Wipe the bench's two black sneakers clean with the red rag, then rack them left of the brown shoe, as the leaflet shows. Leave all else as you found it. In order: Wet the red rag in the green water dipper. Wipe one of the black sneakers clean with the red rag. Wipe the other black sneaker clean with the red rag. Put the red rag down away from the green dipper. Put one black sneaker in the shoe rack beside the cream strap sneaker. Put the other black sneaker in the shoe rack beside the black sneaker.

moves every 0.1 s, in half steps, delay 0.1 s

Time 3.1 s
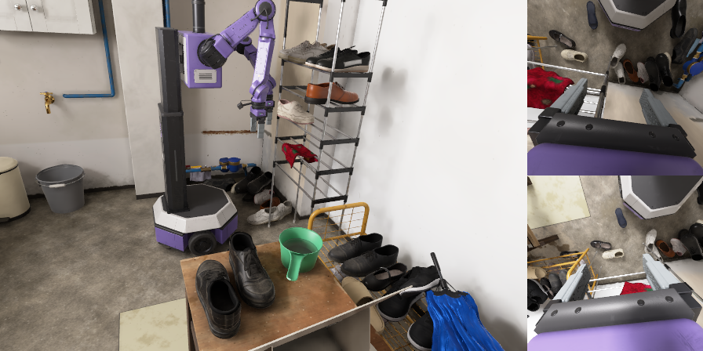C525 R500624631500600500464500593094e501487646 L512630711500600500464500593094e472530770

hold
B495500500
B484500500
B468500500
B454500500
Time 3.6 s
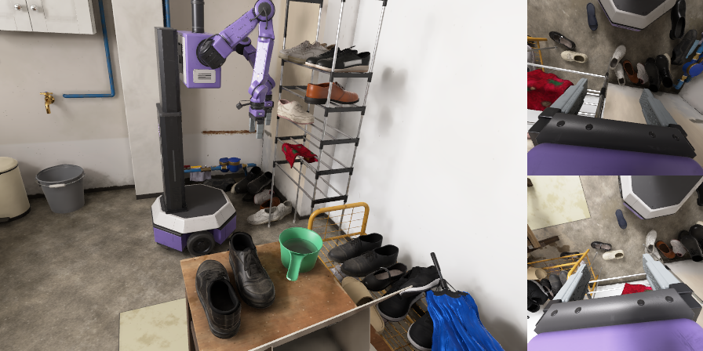C525 R497625630499600500464500593094e499487645 L509631710499600500464500593094e470530769

B443500500
B438500500
B438500500
B445500500
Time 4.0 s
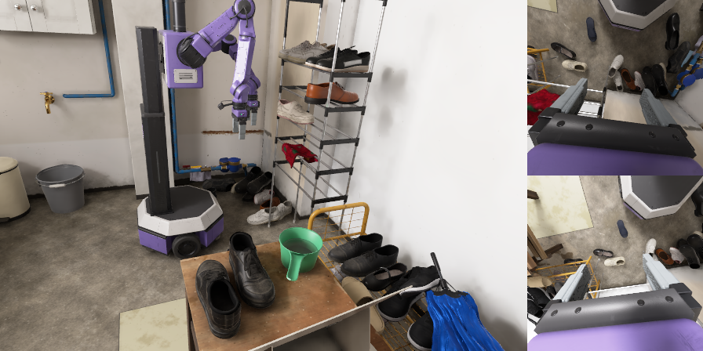C525 R475624621500600500464500593094e480486637 L487630701500600500464500593094e451530761

B456500500
B471500500
B487500499
B497500494
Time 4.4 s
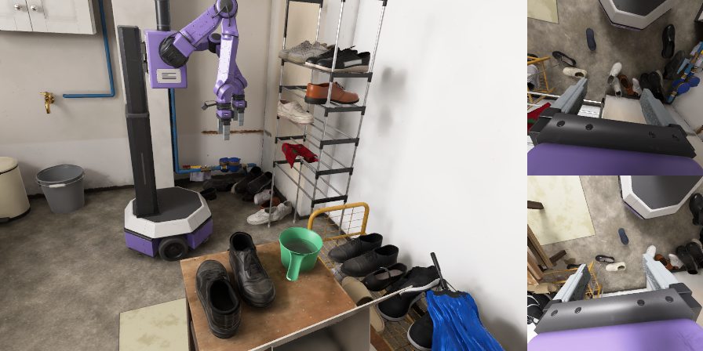C525 R460624615500600500464500593094e462487631 L471630695501600500464500593094e434530755

B500500485
B497500474
B495500464
R495498496 B493500454
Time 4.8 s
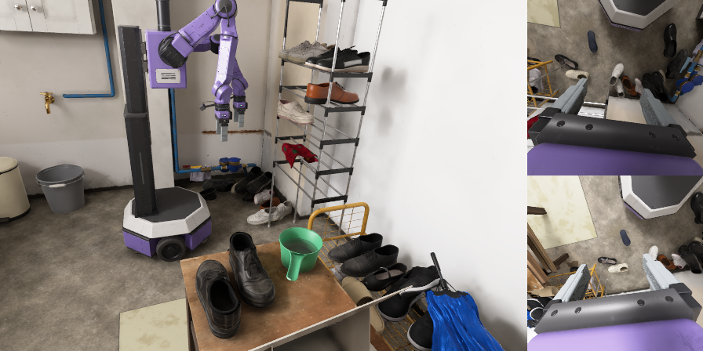C525 R458624611500600500468500595094e460487627 L473631691500600500468500595094e436530752

L498498497 B493500445
B491501436
B490501429
R498500497 B489501424
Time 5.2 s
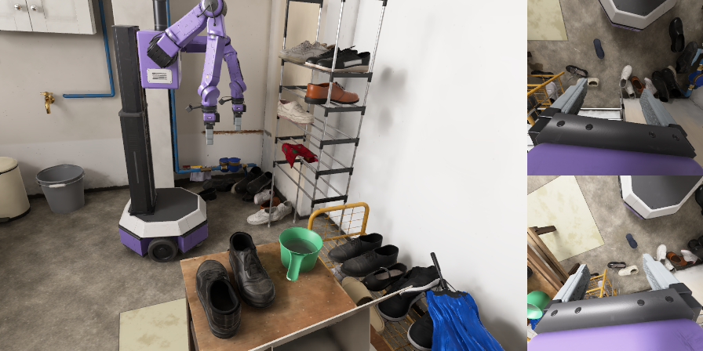C525 R444624597500600500484500599094e450486614 L472631673500600500484500599094e444530741

L498498497 B489501420
B488501416
B488501413
B488501412
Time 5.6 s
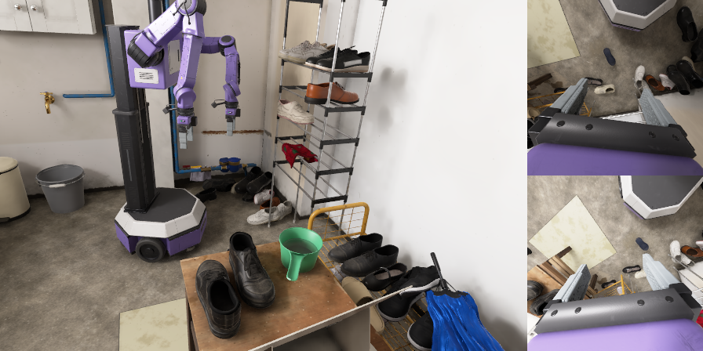C525 R421624581500600500506500600094e431487596 L465630649500600500506500600094e453530721

B488501412
B488501414
B488501417
B489501421
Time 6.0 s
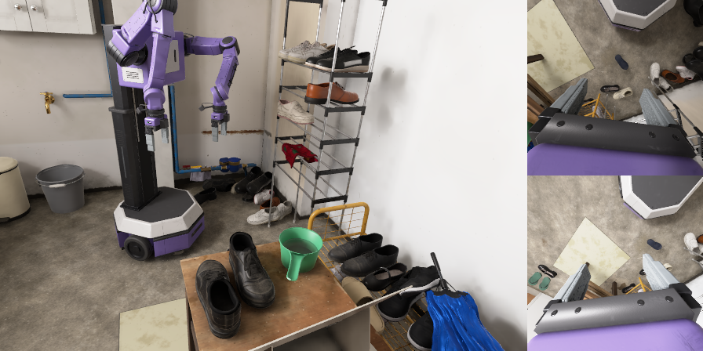C525 R393624570500600500530500595094e407487582 L453630625500600500530500595094e459530698

B490501427
R501500502 B491501433
L501500502 B491501441
B493501450
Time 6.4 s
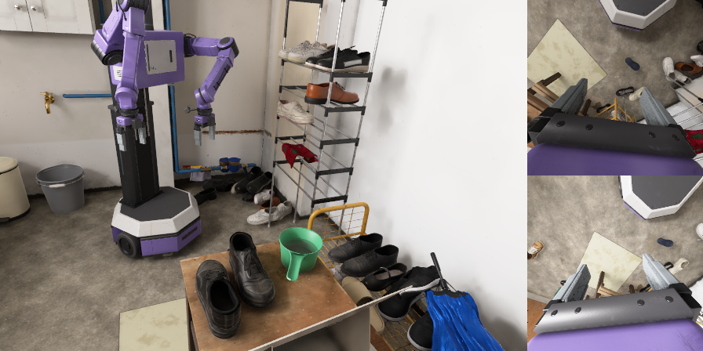C525 R369624566500600500548500588094e384487575 L438630608500600500549500587094e459530678

B494501460
B496500469
R503500501 B497500479
L501500502 B499500490
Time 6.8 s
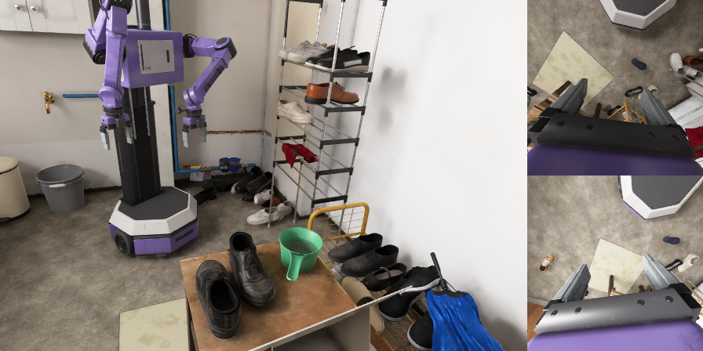C525 R356624566500600500557500582094e370487573 L429630601500600500558500582094e456530666

R503500501 L504500502
hold
hold
hold
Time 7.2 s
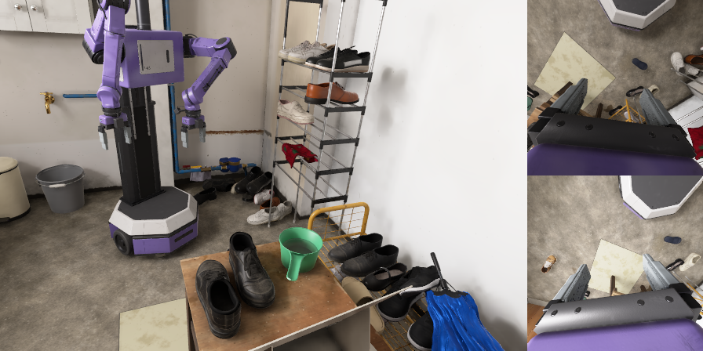C525 R355624566500600500558500581094e368487573 L429630600500600500559500581094e456530665

hold
hold
R502500503500496500500
R506502505501486502500e494500495
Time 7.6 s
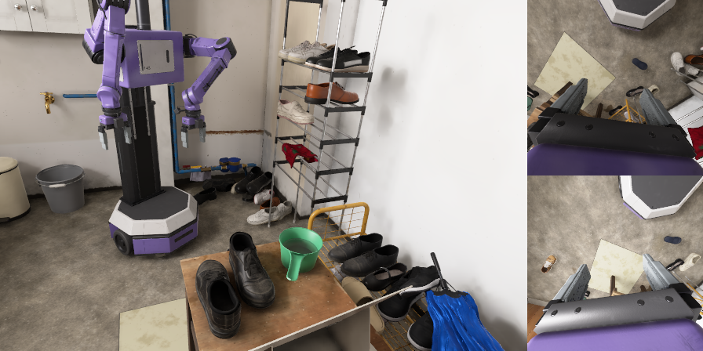C525 R355624566500600500558500581094e368487573 L429630600500600500559500581094e456530665

R512506511504474502500
R519506514507460503500
R527508518508446504500e477500477
R536506521511432505500
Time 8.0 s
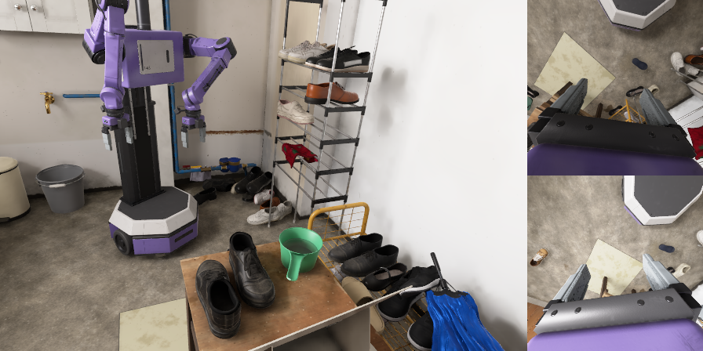C525 R357625568499600503543498590094e367487572 L429630600500600500559500581094e456530665

R544502525512422504500
R554496526513410501500e459504465
R561490526514400500500e456506465
R572482523515392497500e451508461
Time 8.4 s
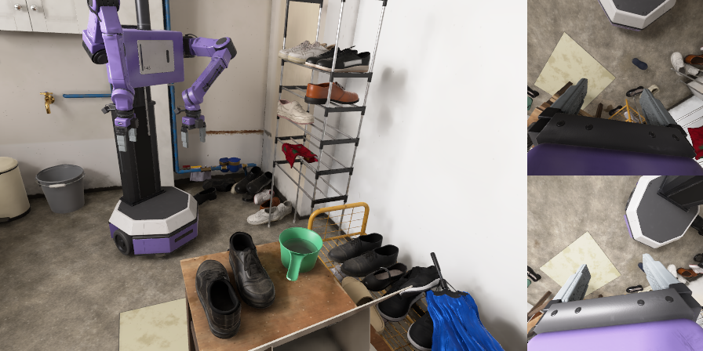C525 R365625572494600508496492600094e361487567 L429630600500600500559500581094e456530665

R577470520517386493500e445510460
R582456513518380490500e440512459
R583442508516374489500
R585430500514372485500
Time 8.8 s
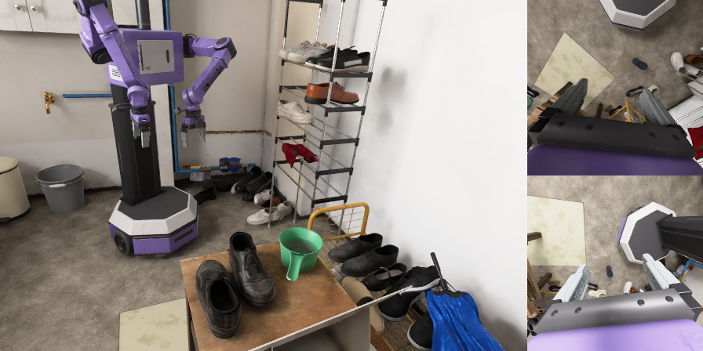C525 R379620575491599512432485572094e352489560 L429630600500600500558500581094e456530665

R582418492511372485500
R577406481510374483500
R568396472507376483500e436524471
R558390465507380483500e433528471
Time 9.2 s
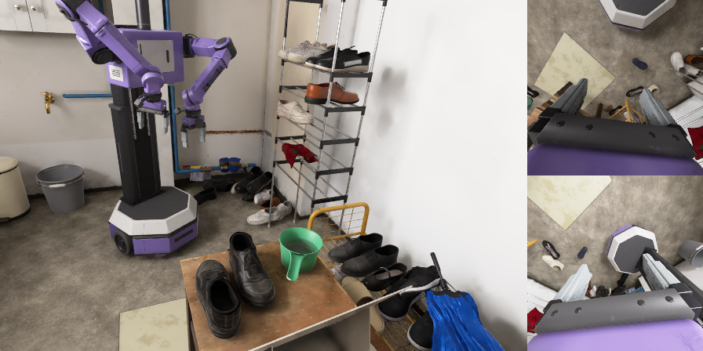C525 R393605574490599511401490502094e341492554 L429630600500600500559500581094e456530665

R546388458505384482500e436530474
R536388453501392484500e443528481
R525392451500400486500e445528484
R515398451496410488500e452526487
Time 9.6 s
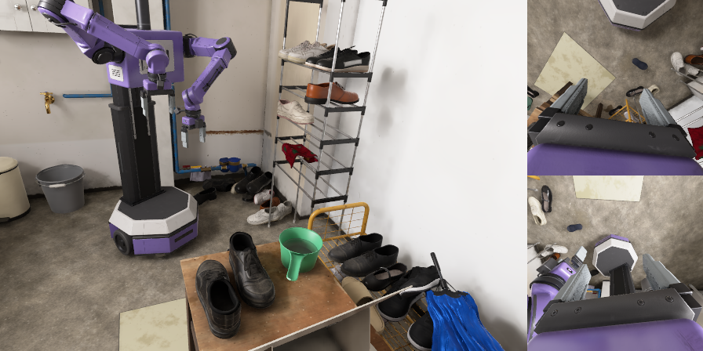C525 R401585566494600508422501437094e330497549 L429630600500600500559500581094e456530665

R505406451496418488500e456524489
R500418454496430491500e463520492
R496432459495442493500e469518494
R494448467494454495500e478516496
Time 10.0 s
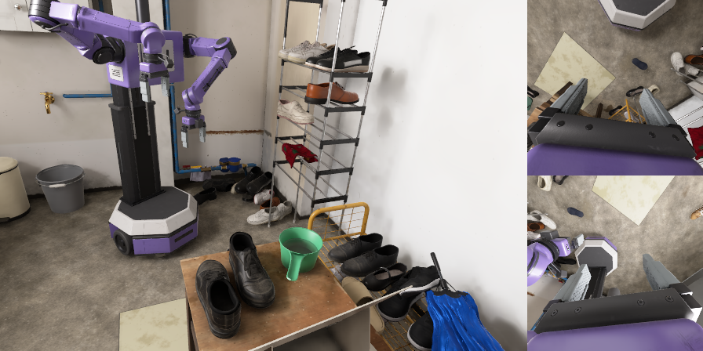C525 R402568558499600504461503408094e321501547 L429630600500600500559500581094e456530665

R494462477495468496500
R495476486496480498500
hold
hold
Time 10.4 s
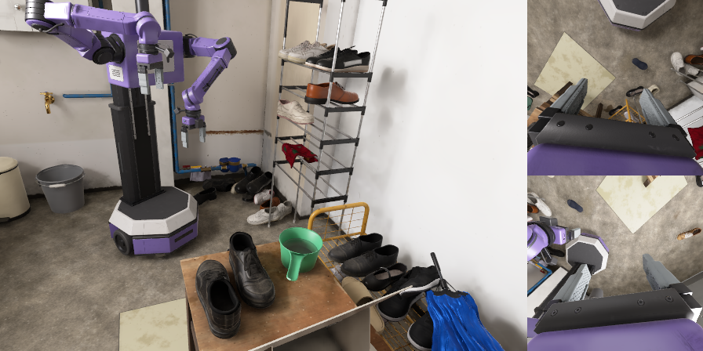C525 R401562554500600501480501402094e317503547 L429630600500600500559500581094e456530665

hold
hold
R500504500 L500504500
R500512500e500514500 L500512500e500512500
R500522500e500524500 L500522500e500522500
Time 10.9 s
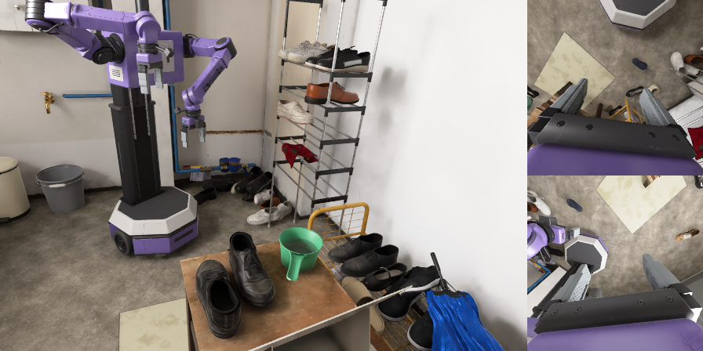C525 R401562553500600501480501402094e317503547 L429630600500600500558500581094e456530665

R500532500e500536500 L500532500e501534502
R500540500e500542500 L500540500e501540502
R501550502e500550500 L500550500e500550500
R501558502e502556499 L500560500e499556498
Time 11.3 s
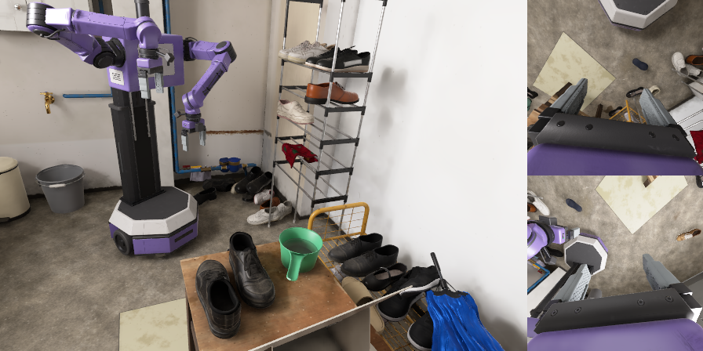C525 R401567553500600501480501402094e317508547 L429635600500600500559500581094e456535665

R500564500e502558499 L500564500e499560498
R500562500e499556498 L500562500e499560498
R500556500e500554500 L500556500e500556500
R500554500e500554500 L500554500e500554500
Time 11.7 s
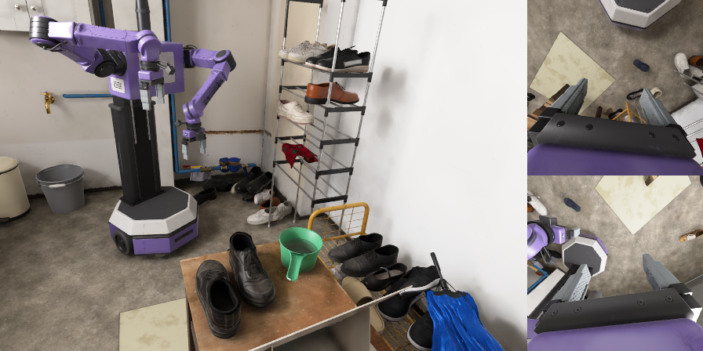C525 R401578553500600501480501402094e318518547 L429646600500600500558500581094e456545665

R500554500e500554500 L500554500e500554500
R500556500e500554500 L500554500e500554500
R500554500e500554500 L500554500e500554500
R500554500e500554500 L500554500e500554500
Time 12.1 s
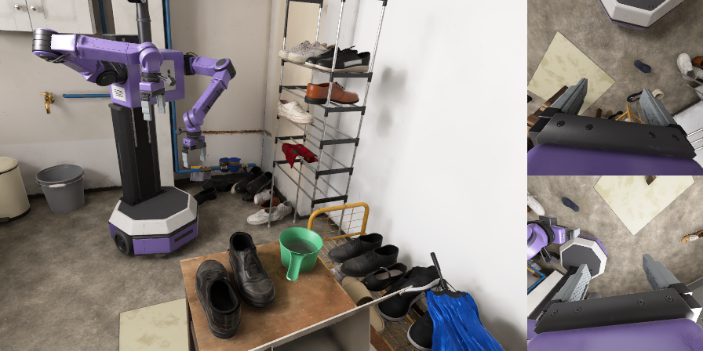C525 R401587553500600501480501402094e318528547 L429656600500600500558500581094e456555665

R500552500e500554500 L500552500e500552500
R500552500e500554500 L500552500e500554500
R498550501e500554500 L500550500e501552502
R498552501e500554500 L498554501e501554502
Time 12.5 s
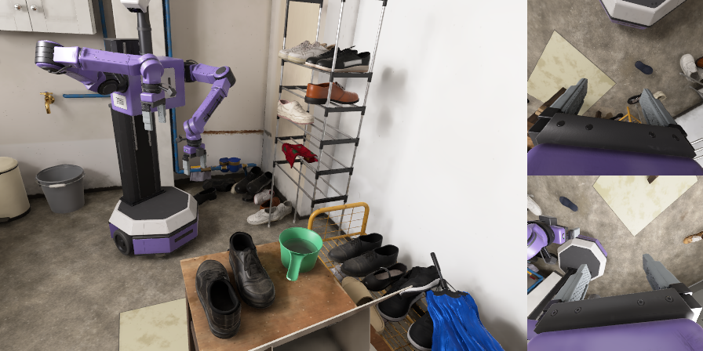C525 R401597553500600501480501402094e318537547 L429665600500600500559500581094e456564665

R500554500e500552500 L500554500e500554500
R500552500e500552500 L501554502e500552500
R500552500e500552500 L500552500e500552500
R501548502e500552500 L500548500e500550500
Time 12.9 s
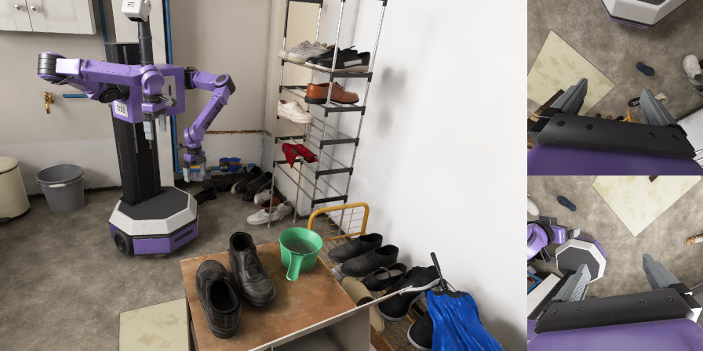C525 R401606553500600501480501402094e318547547 L429675600500600500558500581094e456574665

R501554502e500552500 L500552500e500552500
R500552500e500552500 L500552500e500552500
R500552500e500552500 L501552502e500552500
R500550500e500552500 L500552500e500552500
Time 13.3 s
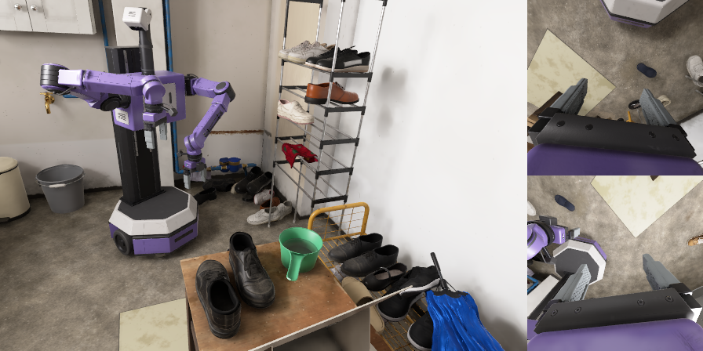C525 R401616554500600501480501402094e318556547 L429684600500600500558500581094e456583665

R500552500e500552500 L500550500e500552500
R500550500e500552500 L500550500e500552500
R500552500e500552500 L500550500e500552500
R500550500e500552500 L500552500e500552500
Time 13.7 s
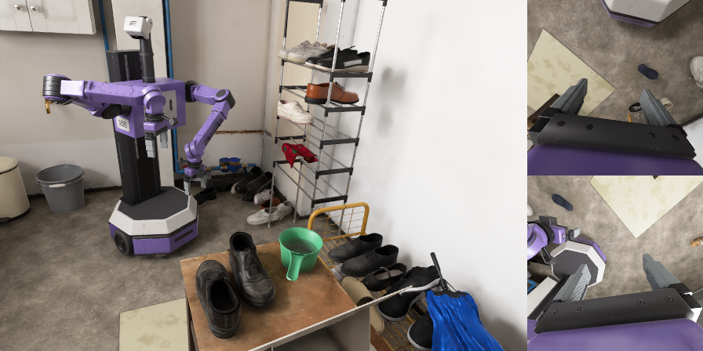C525 R401625553500600501480501402094e318565547 L429693600500600500559500581094e456592665

R500550500e500550500 L500550500e500550500
R500542500e498548501 L500544500e501546502
R500534500e499542503 L500532500e502536503
R500522500e499530503 L500522500e501526502
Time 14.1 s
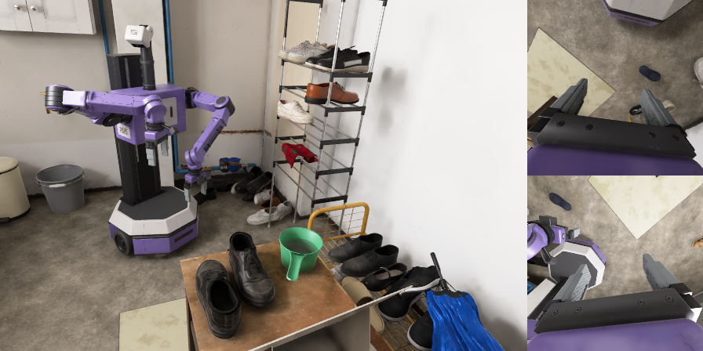C525 R401633553500600501480501402094e318574547 L429702600500600500559500581094e456601665

hold
hold
hold
R499502503
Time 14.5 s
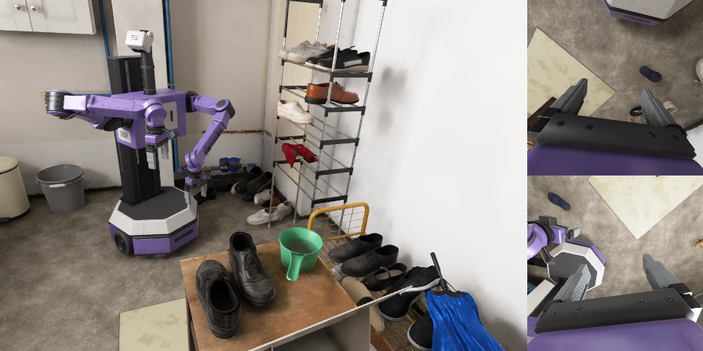C525 R401636553500600501480501402094e317578547 L429704600500600500559500581094e456604665

hold
hold
R500500500500500500496 L521490512499494496500
R500500500500500500489 L544474525499488488500
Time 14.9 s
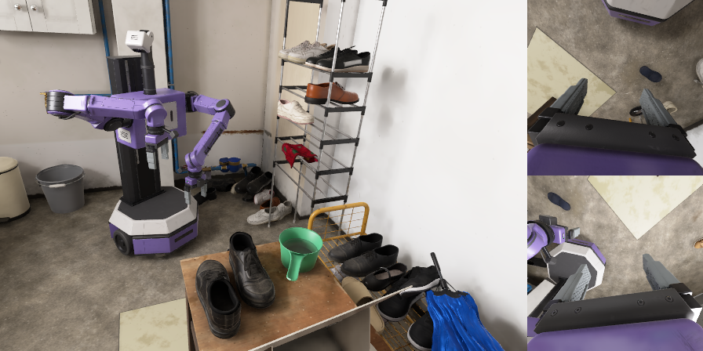C525 R401636554500600501480501402092e318578547 L429705600500600500558500581094e456604665

L581454543497478478500
R500500500500500500492 L602438556498472472500
L618430564496468469500
R500500500500500500492 L623426568497466468500
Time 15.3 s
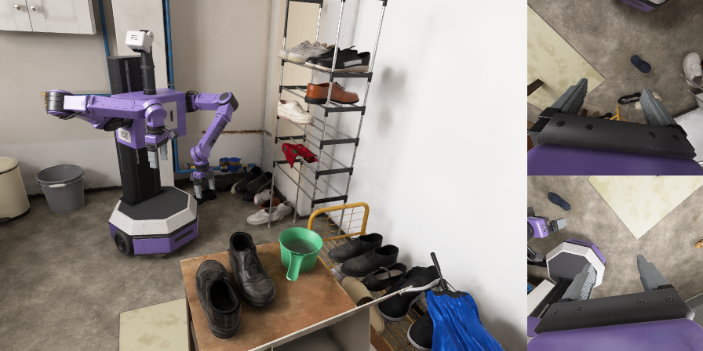C525 R401636553500600501480501402075e318578547 L443696608513599499547495588094e460596671

L623426568496466466500
R500500500500500500493 L624424570496466466500
R500500500 L622424571496466466500
R500500500500500500492 L622424571499464467500
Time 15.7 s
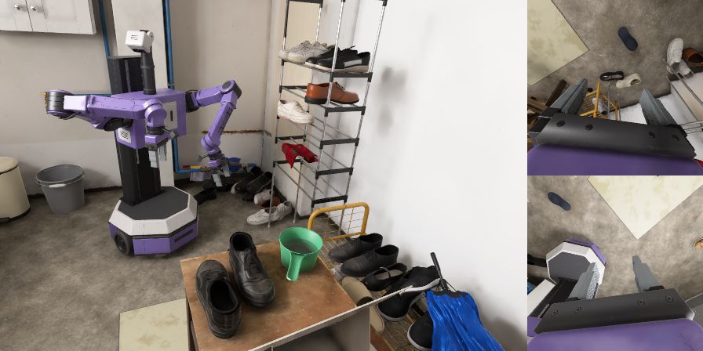C525 R401636553500600501480501402060e318578547 L464683620532595500527491596094e463583683

L622424571499464467500
R500500500500500500492 L622424571498466465500
L622422571496466466500
R500500500500500500492 L622422571496466466500
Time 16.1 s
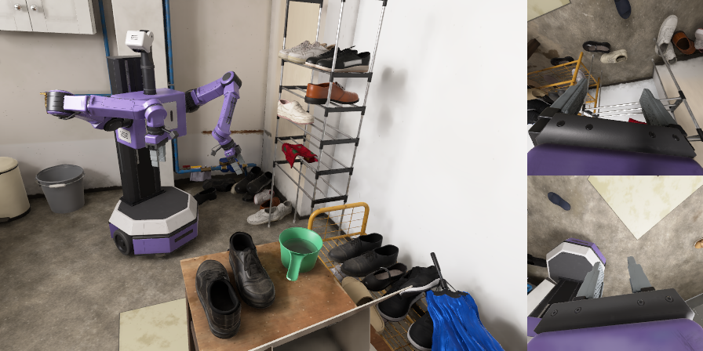C525 R401636553500600501480501402044e318578547 L485670632549587507504490599094e462573694

L622422571498464465500
R500500500500500500493 L621422572498466465500
L621420572498466465500
R500500500500500500496 L618422572497466468500
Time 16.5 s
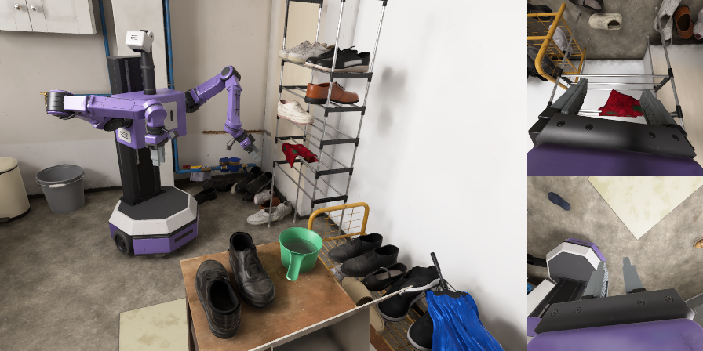C525 R401636553500600501480501402029e318578547 L506657644563576517482494598094e460567702

L601432561498470472500
R500500500 L576450547498476477500
L545468527
L521486512
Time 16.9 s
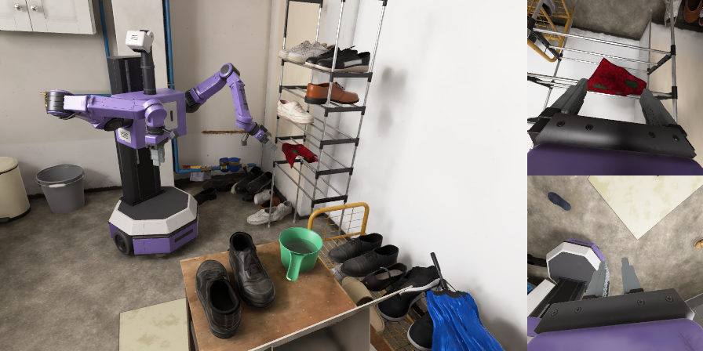C525 R401636553500600501480501402025e318578547 L523646654571566527465500594094e458564705

hold
hold
hold
L513504508
L527510518
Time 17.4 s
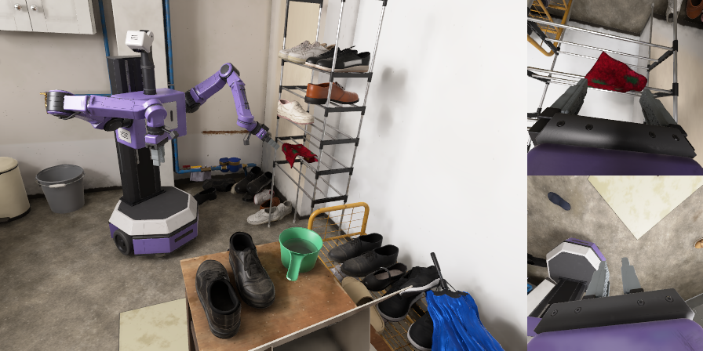C525 R401636553500600501480501402025e318578547 L524645655571564528464500593094e458564705

L548516535
L562522544
L570524549
L567528544
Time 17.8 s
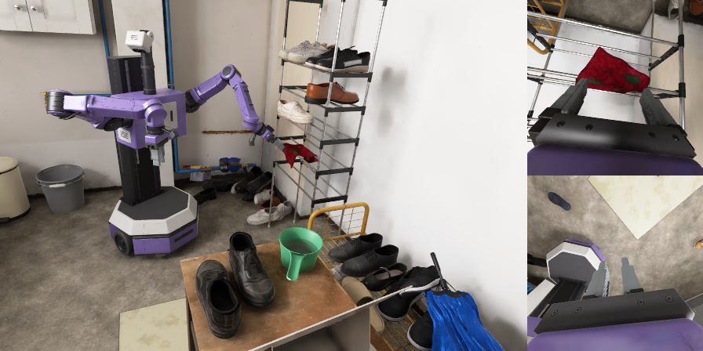C525 R401636553500600501480501402025e318578547 L533647661571564528464500593094e460566708

L554528533
L543526524
L533524516
L529524514
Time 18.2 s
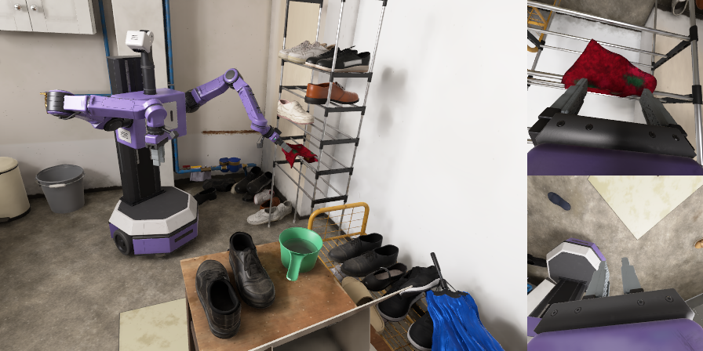C525 R401636553500600501480501402025e317578547 L542652667571564528464500593094e463571710

L524522510
L519516506
L511508505500500500497
L508508504500500500490
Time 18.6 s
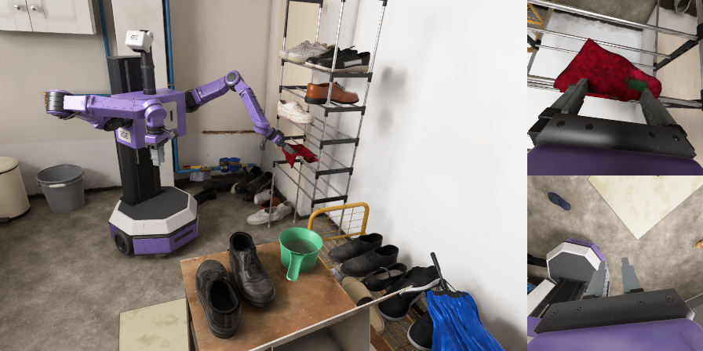C525 R401636553500600501480501402025e317578547 L546655668572564528464500593094e465574710

L507508503500500500490
L505508504500500500490
L505508504500500500490
L505508504500500500490
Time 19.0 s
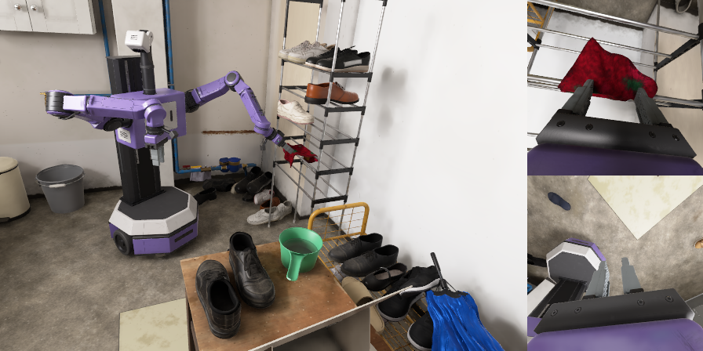C525 R401636553500600501480501402025e317578547 L546655668572564528464500593073e465575710

L505508504498500501490
L505508504499500503490
L505508504499500503490
L505508504500500500490
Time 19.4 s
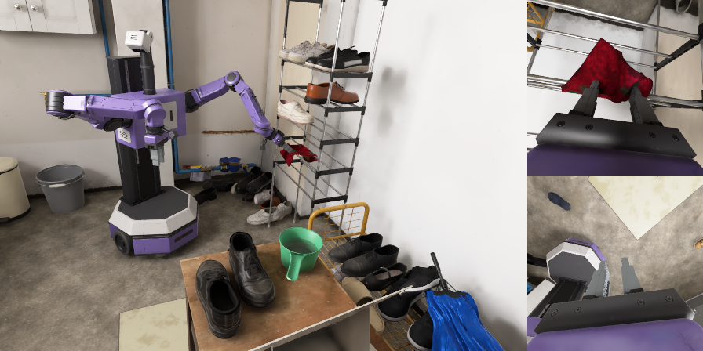C525 R401636553500600501480501402025e318578547 L546655668572564527464500593053e465575710

L505508504500500500490
L505508504500500500490
L505508504501500502490
L507508503501500502490
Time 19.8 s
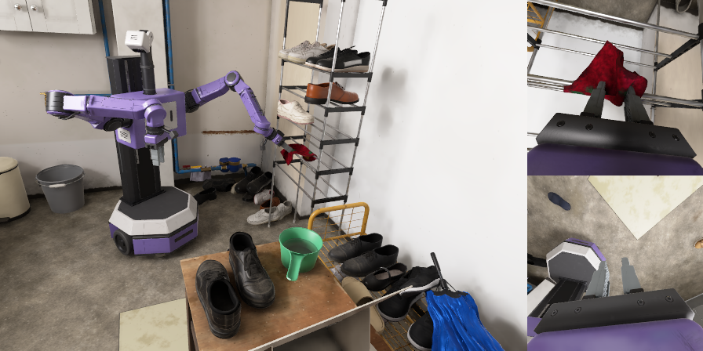C525 R401636553500600501480501402025e318578547 L546655668572564527464500593034e465575710

L505508504498500501490
L505508504498498501490
L506508505498498501490
L505508504501498502492
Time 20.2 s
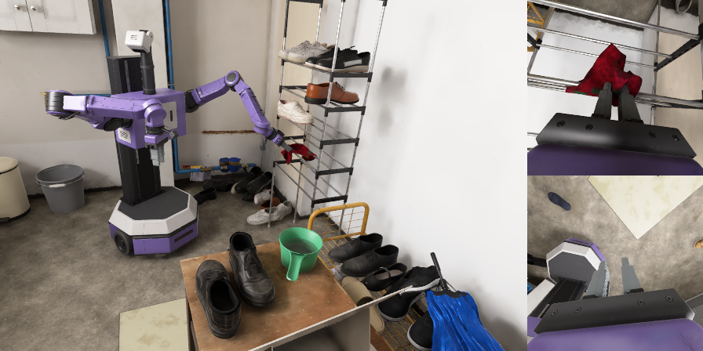C525 R401636553500600501480501402025e318578547 L546655668572564527464500593015e465575710

L505508504501500502493
L505508504500500500495
L505508504500500500495
hold
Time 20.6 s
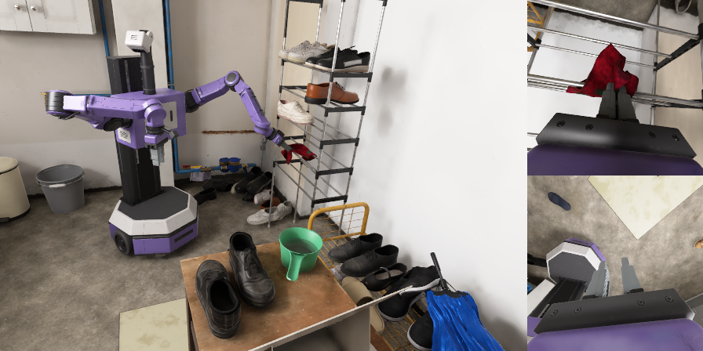C525 R401636553500600501480501402025e318578547 L546655668572564528464500593008e465575710

hold
L496502501
L482494495
L465482488
L447468480
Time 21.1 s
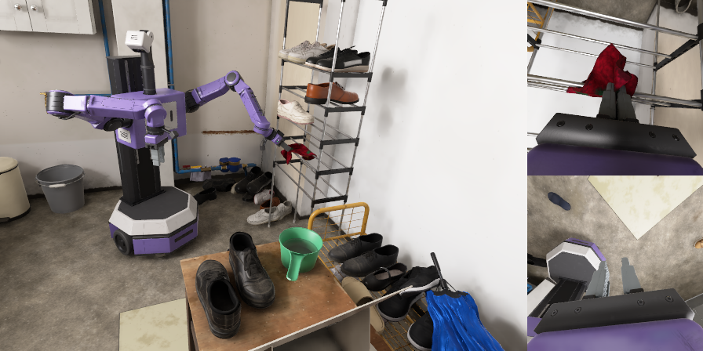C525 R401636553500600501480501402025e318578547 L545655668572564528464500593008e465574710

L430458476
L419454474e473458507
L407452472
L401450469
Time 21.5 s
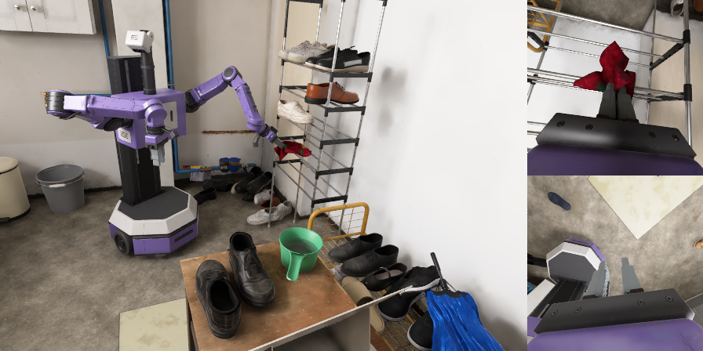C525 R401636553500600501480501402025e318578547 L535649664572564527464500593008e461567710

L397448467499500503500
L396446465498500504500
L393448458492500510500
L389452448483502517500
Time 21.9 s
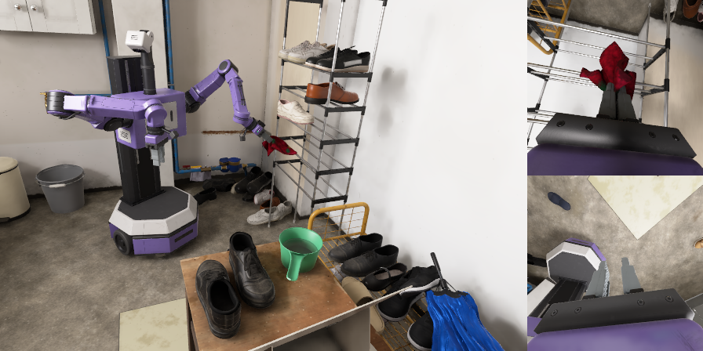C525 R401636553500600501480501402025e318578547 L517640658572565526465501594008e455559711

L387458432471504528500
L386462421462508536500
L388464412455510541500
L390462411452510543500
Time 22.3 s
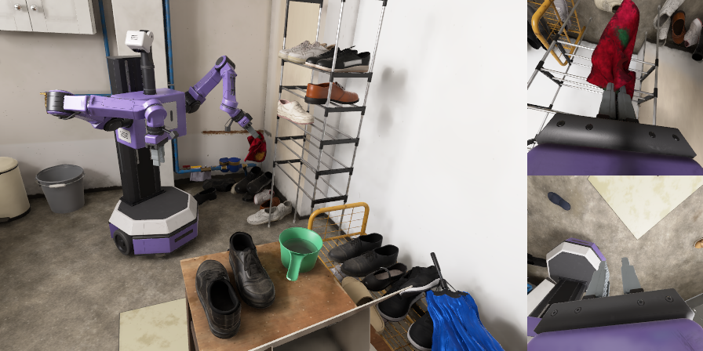C525 R401636553500600501480501402025e318578547 L497632648563577515466510594008e451556715

L388462409452510543500
L387460411452510543500
L387460411452510543500
L387458411450510544500
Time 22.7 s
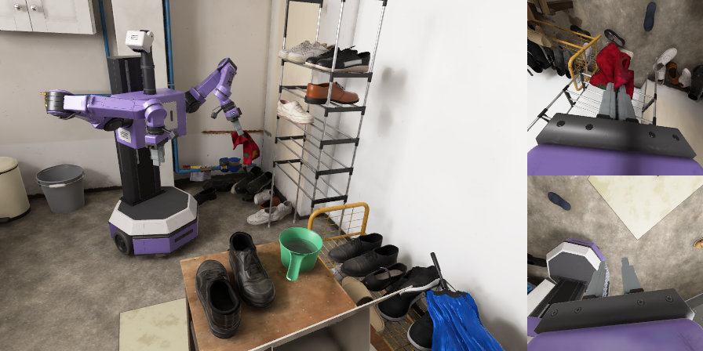C525 R401636553500600501480501402025e318578547 L478626632542590488467527591007e454559721

L388456409451510546500
L387454411451510546500
L387452411452510543500
L390452415452510543500
